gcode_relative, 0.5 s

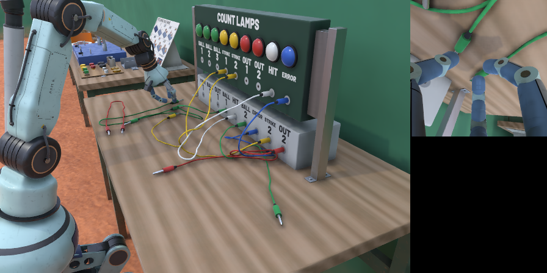R 477 291 45, 41 10 -91, -35 94 -5, 28, tips 0 -35 147, 13 8 147, -13 8 146. Base. Camera 113 -923 473, 35 83 -43, 91 -41 -3

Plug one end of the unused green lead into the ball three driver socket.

G91 G1 X-0.1 Y-18.0 Z-3.0 A0.1 B0.0 C0.4 S27.2
M100 (index) -0.9 -0.6 0.1
